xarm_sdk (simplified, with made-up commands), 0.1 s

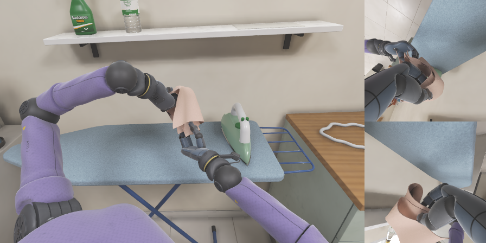R 539 274 1059, 30 64 71, -21 77 -61, 1, tips 17 28 105, 26 45 107, 7 45 107. L 535 343 1159, 91 40 -8, -15 51 85, 0, tips 16 -32 106, 26 -48 108, 7 -48 108. Camera 143 -130 1420, 58 63 -51, 72 -70 -5
right.set_servo_cartesian([539.0, 274.3, 1059.0, -40.8, 21.1, -2.0])
right.set_gripper_position(13)
right.move_thumb(17.4, 27.9, 105.4)
right.move_index(26.3, 44.8, 107.0)
right.move_middle(7.2, 44.8, 107.0)
left.set_servo_cartesian([534.7, 342.5, 1158.8, 95.1, 31.8, 116.1])
left.set_gripper_position(0)
left.move_thumb(16.1, -31.9, 106.5)
left.move_index(26.3, -47.5, 108.2)
left.move_middle(7.2, -47.6, 108.2)

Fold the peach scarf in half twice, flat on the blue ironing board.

right.set_servo_cartesian([545.6, 271.9, 1050.6, -47.0, 17.9, -7.1])
right.set_gripper_position(0)
right.move_thumb(18.3, 40.2, 101.3)
right.move_index(26.3, 35.5, 102.6)
right.move_middle(7.2, 39.5, 104.6)
left.set_servo_cartesian([542.0, 351.7, 1144.1, 95.7, 37.5, 113.5])
left.move_thumb(21.9, -71.1, 83.2)
left.move_index(26.3, -20.0, 89.6)
left.move_middle(7.2, -30.0, 98.6)
